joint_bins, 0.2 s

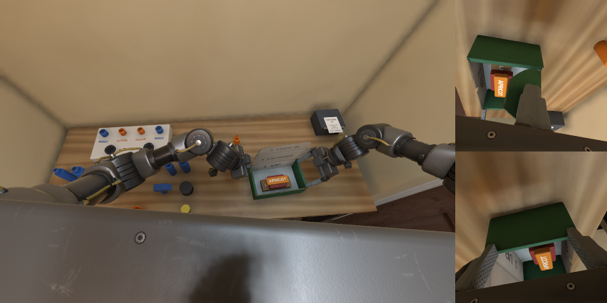R joints 50 47 -86 77 -53 9 11, 436 -297 82, -10 47 -88, -98 -21 0, 100. L joints 33 12 -64 98 -58 -55 53, 417 -48 149, 26 -42 -87, 95 25 17, 0. Torso joints 917. Base. Head 4 62. Camera 112 7 834, 47 3 -88, 7 -100 0

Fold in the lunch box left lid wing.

128 128 128 128 128 128 128 232 130 127 95 134 194 101 94 3 128 128 128 128 128 128
